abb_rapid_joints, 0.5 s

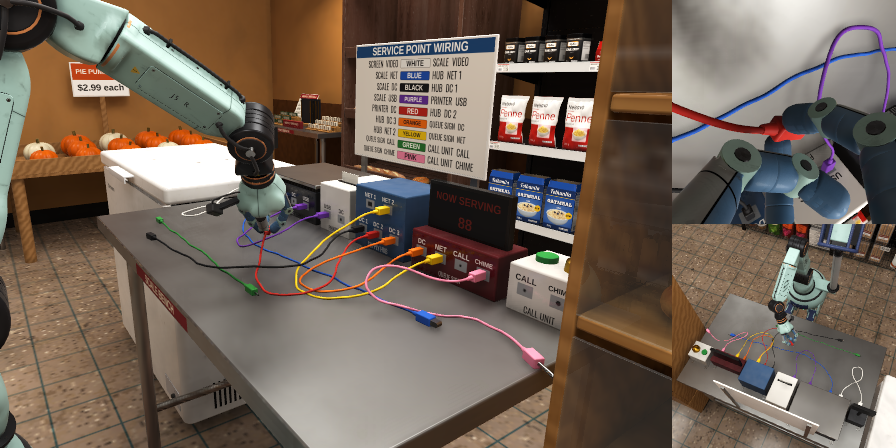R joints 2 -3 113 45 44 -86, 485 109 864, 34 47 -81, 48 66 58, 18, tips 0 28 102, 11 1 142, -12 2 142. Torso joints 30. Base. Camera 31 -738 1153, 57 77 -28, 81 -59 1
MoveAbsJ [1.7,-3.1,113.2,45.2,43.6,-86.0], vmax, fine, tool0;
g_MoveTo 18.4;
Set_thumb [0.0,28.3,102.4];
Set_index [11.0,1.4,141.6];
Set_middle [-12.0,2.1,142.4];
Set_torso [30.4];
Set_base [0.0,0.0,0.0];

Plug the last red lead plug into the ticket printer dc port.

MoveAbsJ [-5.4,-0.5,108.4,31.2,29.2,-51.3], vmax, fine, tool0;
g_MoveTo 3.4;
Set_thumb [0.0,28.4,101.9];
Set_index [-7.9,1.0,130.4];
Set_middle [7.3,-0.3,131.1];
Set_base [0.0,0.1,0.0];
